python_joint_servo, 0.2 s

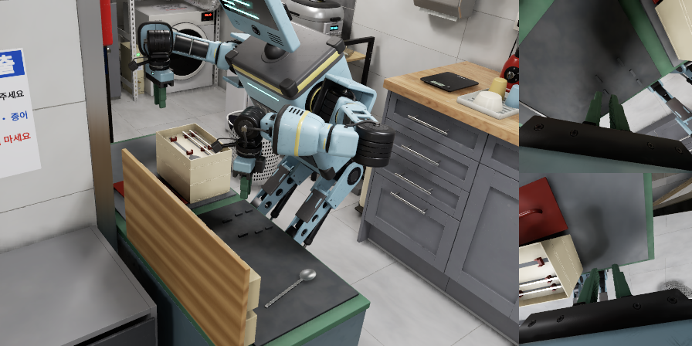R joints 132 52 -79 119 104 -103 -110, 433 -225 207, 0 0 -100, 0 -100 0, 24. L joints 141 63 -102 120 99 -89 4, 444 299 141, 0 0 -100, -79 -62 1, 15. Torso joints 326. Base. Camera 1186 1277 903, -54 -68 -49, -80 59 8
right.servo_j([2.295, 0.904, -1.382, 2.085, 1.817, -1.791, -1.919])
right.gripper.move(0.024)
left.servo_j([2.457, 1.104, -1.787, 2.091, 1.734, -1.561, 0.067])
left.gripper.move(0.015)
torso.move(0.326)
base.move(0.000, 0.000, 0.000)

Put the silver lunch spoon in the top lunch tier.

left.servo_j([2.422, 1.229, -1.795, 2.033, 1.680, -1.567, 0.139])
